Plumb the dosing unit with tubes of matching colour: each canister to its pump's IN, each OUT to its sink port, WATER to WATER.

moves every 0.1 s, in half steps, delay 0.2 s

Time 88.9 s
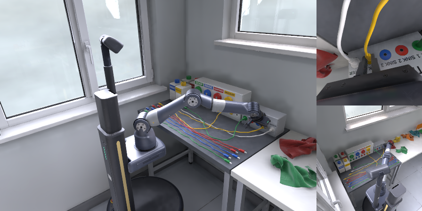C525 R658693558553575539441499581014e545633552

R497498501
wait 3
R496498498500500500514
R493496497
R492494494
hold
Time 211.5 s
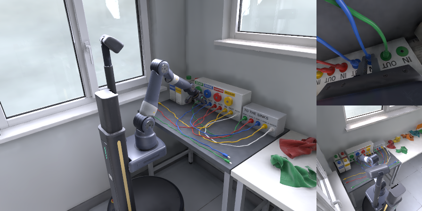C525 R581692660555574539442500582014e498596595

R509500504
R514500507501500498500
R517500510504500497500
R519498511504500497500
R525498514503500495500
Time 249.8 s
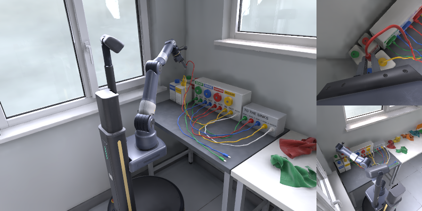C525 R553630702556581517513511402014e488602616

R528536506495502482500
R513518501498502490500
R505508498
hold
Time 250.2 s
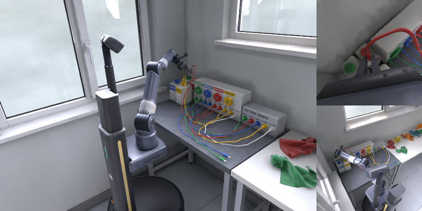C525 R564642705572568510512501401014e489605620

R502500496
hold
hold
hold
hold
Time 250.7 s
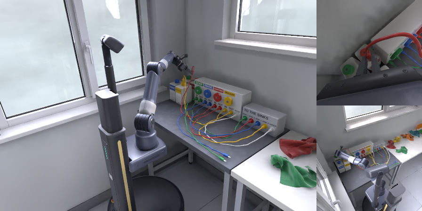C525 R565643705573567509512500401014e489606621

hold
R500496496
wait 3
R506502501499500497500
R514506507
R526512515
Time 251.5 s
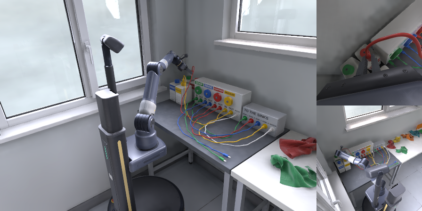C525 R565643705574567509512500401014e489605621

R535514519
R541518521
R541520521
R532518517
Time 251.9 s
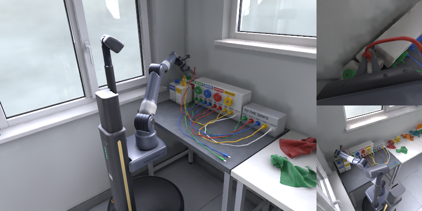C525 R571646709574567508511500401014e492610625

R522516510
R509512504
R503510499
R500510496
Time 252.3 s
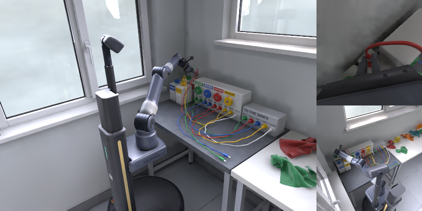C525 R577651712574567508511500401014e497617631

R500510496
R499510497499500502500
R499512497
hold
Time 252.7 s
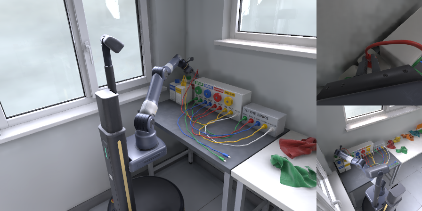C525 R577652713575566509512500401014e497616630

hold
R499508497
R500502496
R493490492499500502500
R484478486
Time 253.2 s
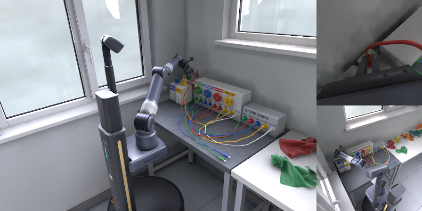C525 R577652713575566509512500401014e497617631

R470470479
R460470472
R454472470
R459474470
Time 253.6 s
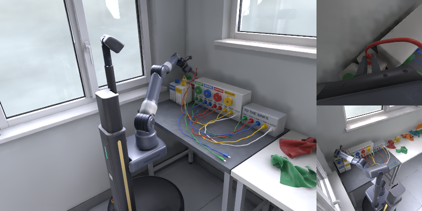C525 R573648710574566509512500401014e495613628

R468482478
R483488485
R491494491
R494496493
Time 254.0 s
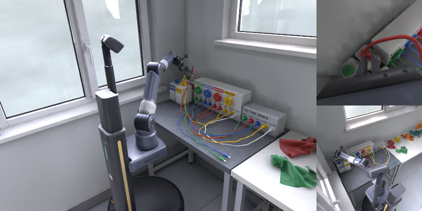C525 R565644705574566509512500401014e490606621

hold
hold
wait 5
R506500501
R514504507
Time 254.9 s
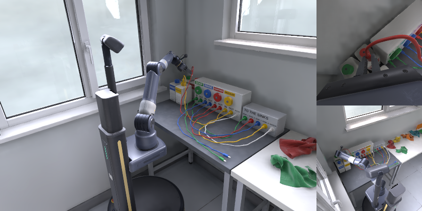C525 R564643704574566509512500401014e489605620

R526512515
R535516519
R543518522
R540516523
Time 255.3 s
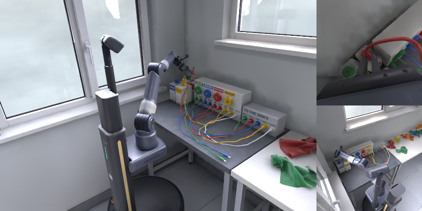C525 R568645707574567508512500401014e491607623

R533516520
R525516514
R513514506
R504512500
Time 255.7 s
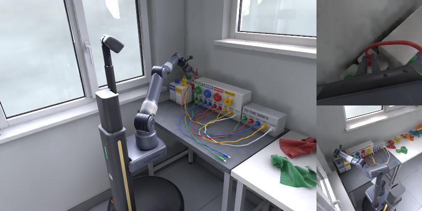C525 R576650712574567508511500401014e496615630

R500512496
R500512496
R499510497499500502500
R499514497
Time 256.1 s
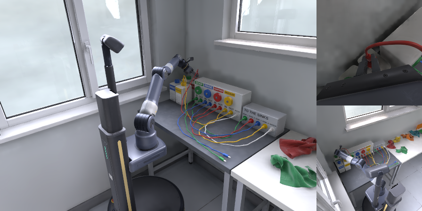C525 R577652713575566509512500401014e497617631

hold
hold
R499508497
R499502497
R493490492
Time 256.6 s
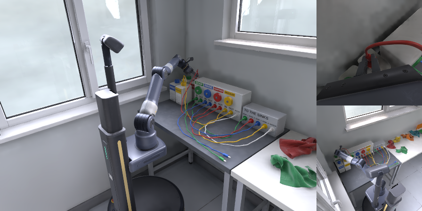C525 R577652713575565509512500401014e497617631

R484478488
R470470479
R460470472
R455472468
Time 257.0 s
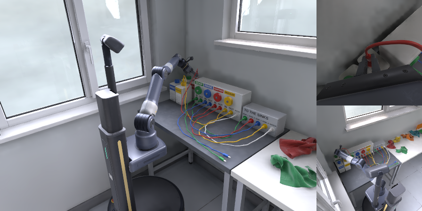C525 R576650712574567508512500401014e496616630

R457474469
R469482477
R483488485
R491494491
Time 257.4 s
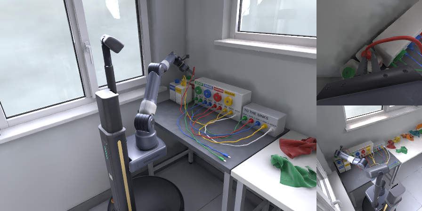C525 R567645706574567509512500401014e491607623

hold
R497496496
hold
hold
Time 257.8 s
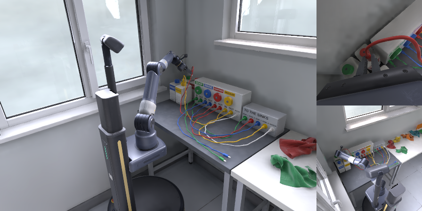C525 R564643705574567508512500401014e489605621

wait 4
R506502501
R515506505
R527512513501500498500
R535514519
R540516523
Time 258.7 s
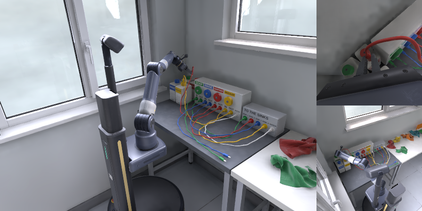C525 R565644706574567508512500401014e490606622

R540518523
R534518518
R524514511
R514512504
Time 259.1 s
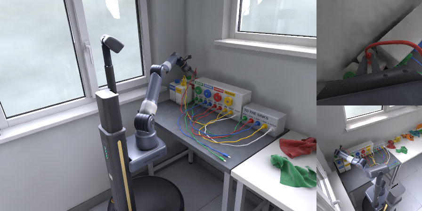C525 R574648711574566508511500401014e495614628

R504512500
R501512498
R499512497499500502500
R499512497
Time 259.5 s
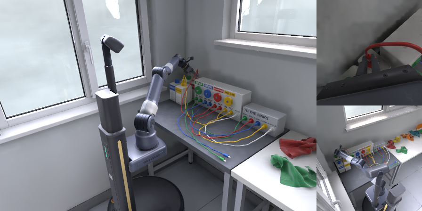C525 R577652713574566509511500401014e497617631

R499514497
hold
hold
R499510497
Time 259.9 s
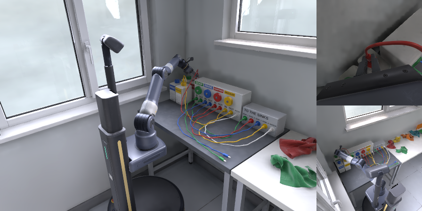C525 R577652713575566509512500401014e497617631

R499508497498500504500
R499502497
R497498496499500502500
hold
R497500496
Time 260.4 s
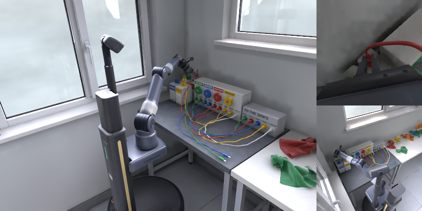C525 R577652713575566509512500401014e497617631

R499504497
R499506497
R499510497
hold
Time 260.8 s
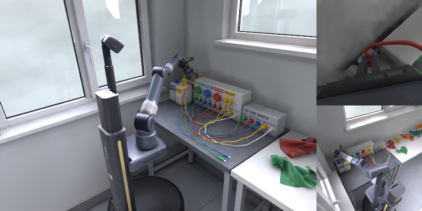C525 R577652713574566508512500401014e497617631

R501506498499500502500
hold
hold
R501512498
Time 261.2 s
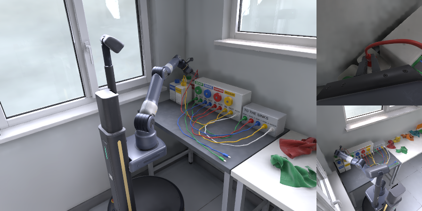C525 R577653713575566508512500401014e497617631

R502518496500500504500
R502524496
R502528496499500506500
R503534499
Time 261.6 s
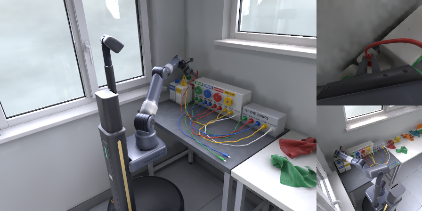C525 R577654713574567509512500401014e497617631

R503540499497500507500
R503546499496500509500
R504546497
R504546497
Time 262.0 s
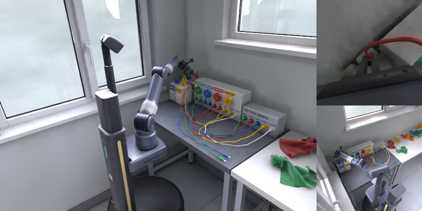C525 R577655713574566509512501401014e497617631

hold
hold
R504532497497502507500
R501516498496502505500
R501504498497502501500
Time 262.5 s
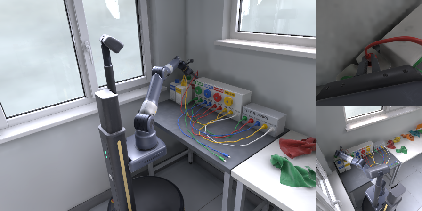C525 R577656713574566510512501401014e497616630

R501494498498500499500
R502492496
hold
hold
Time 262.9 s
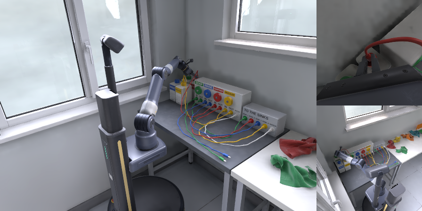C525 R577656713574566508511499401014e497617631

R499498497500500500500
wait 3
R499496497501500498514
R500494496
R500494496
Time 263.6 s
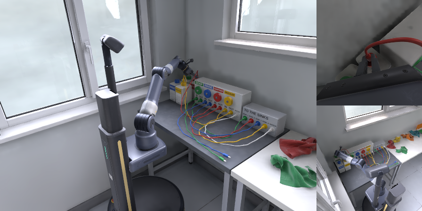C525 R577656713574567508512499401015e497617631

hold
hold
hold
R497494496
R488488497
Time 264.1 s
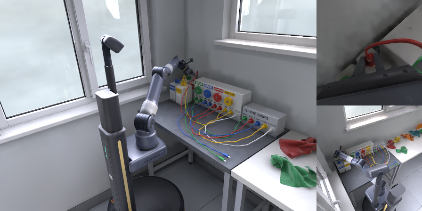C525 R577655713575566508512499401028e497617631

R474476494
R460462492
R453442491
R453424491
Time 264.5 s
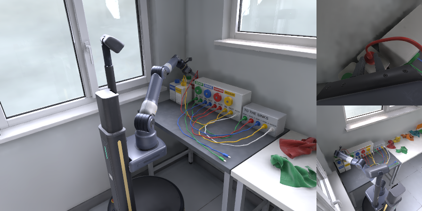C525 R573652712575566508512499401028e495615630

R459412488
R466410478504506500500
R472418460511516501500
R479432433518528500500
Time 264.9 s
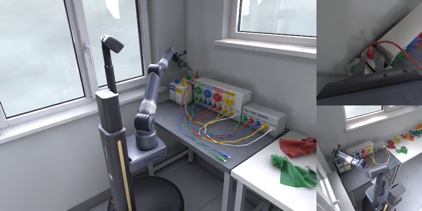C525 R563635711575566508511500401028e491611628

R482442410523536498500
R483448399528542497500
R488460413525538498500
R494480451513520500500
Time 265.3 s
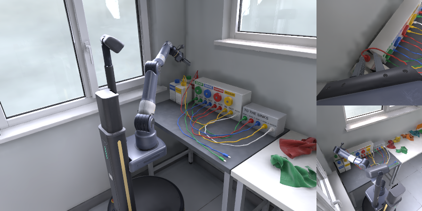C525 R559621695577564501489515402028e486603619

hold
hold
hold
hold
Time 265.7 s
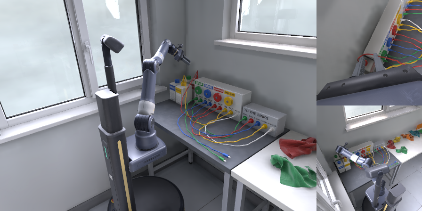C525 R558617687577564497477524406028e484598611

R496482452512520497500
R490466407527538495500
R487460386531544495500
R488468384531544495500
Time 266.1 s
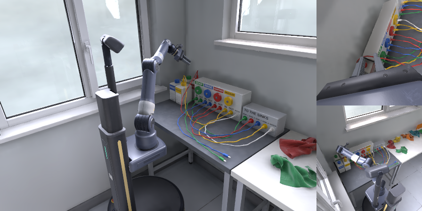C525 R557614680577563493468530410028e483597608

R490470380532544493500
R491474383532544493500
R492482381532544493500
R493488382531544490500
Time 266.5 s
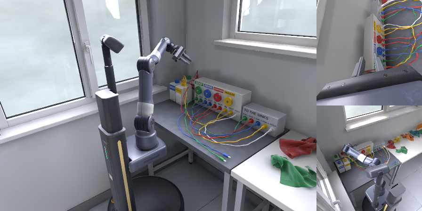C525 R554607655577562484445552435028e477590591

R496492381531544490500
R497498384531544490500
R498506382529544489500
R501512385529542489500
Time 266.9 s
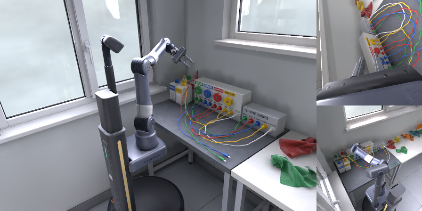C525 R553605630575561474434568470028e471587574

R502518388530542488500
R502522386530542488500
R504530387529542485500
R508536393529542485500
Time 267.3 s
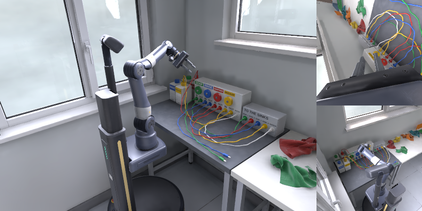C525 R553608605571561465437577508028e462587561

R510542394529542485500
R511546397529542485500
R511552401527542484500
R513558400528542482500
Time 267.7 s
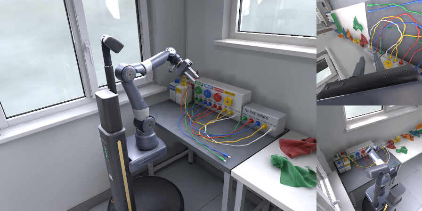C525 R555617581566562458454578543028e451590554

R516562404528542482500
R516564410528542482500
R518568414528542482500
R520572414527544480500
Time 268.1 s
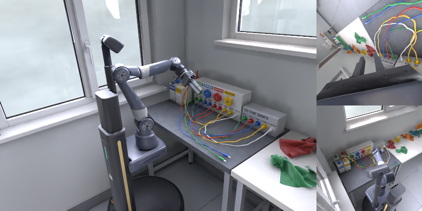C525 R557630560560564451482569570028e443591559

R521578417527544480500
R521580422526542481500
R520580423525542481500
R522582424525544479500
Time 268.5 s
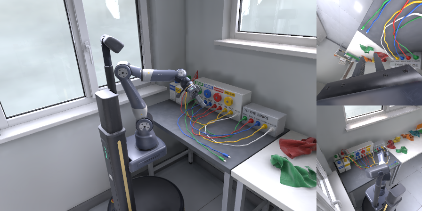C525 R561646541553567447516553583028e446590567

R522582429525542479500
R523584431525544479500
R523586436523544480500
R523584440523542480500
